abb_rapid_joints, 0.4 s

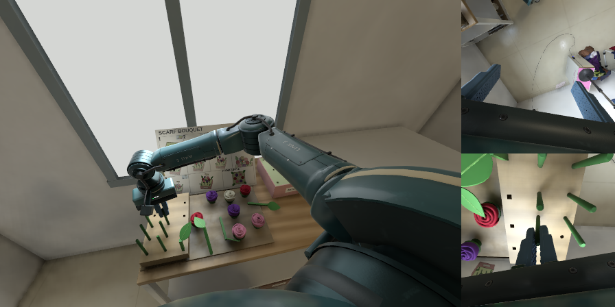R joints 83 19 -100 83 -95 78 -105, 485 -52 113, 0 0 -100, 16 99 0, 7. L joints 126 87 -93 133 115 -112 79, 268 337 359, 0 -1 -100, -48 88 -1, 110. Torso joints 413. Base. Head -36 37. Camera 100 -51 595, 65 -46 -60, -58 -81 0
T_ROB_R: MoveAbsJ [82.8,18.8,-99.5,83.4,-95.5,77.5,-105.0], vmax, fine, tool0;
T_ROB_R: g_MoveTo 7.4;
T_ROB_L: MoveAbsJ [125.8,87.4,-93.5,132.7,114.7,-111.8,78.6], vmax, fine, tool0;
T_ROB_L: g_MoveTo 110.0;
Set_torso [413.3];
Set_base [0.0,0.0,0.0];
Set_head [-35.6,37.1];

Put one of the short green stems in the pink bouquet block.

T_ROB_R: MoveAbsJ [84.9,19.5,-98.3,84.9,-93.9,79.7,-104.5], vmax, fine, tool0;
T_ROB_R: g_MoveTo 0.0;
T_ROB_L: MoveAbsJ [125.8,87.4,-93.4,132.8,114.8,-111.8,78.6], vmax, fine, tool0;
Set_base [-0.2,-0.1,0.0];
